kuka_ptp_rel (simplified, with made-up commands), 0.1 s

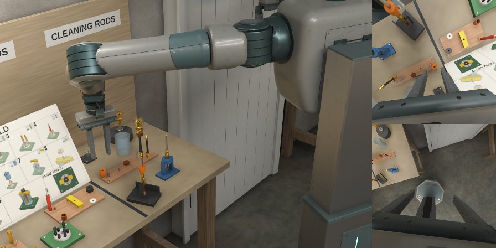R joints 101 18 -76 132 -70 95 -64, 362 -28 456, 0 0 -100, 0 -100 0, 128. L joints 85 78 -119 95 86 -57 -154, 464 596 111, -1 0 -100, -12 99 0, 44. Torso joints 870. Base. Camera -1003 885 1032, 81 -34 -48, -40 -92 -2

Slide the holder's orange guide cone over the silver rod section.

L: PTP_REL {A1 -1.06, A2 -0.57, A3 -0.04, A4 -0.77, A5 0.02, A6 1.04, A7 0.58}
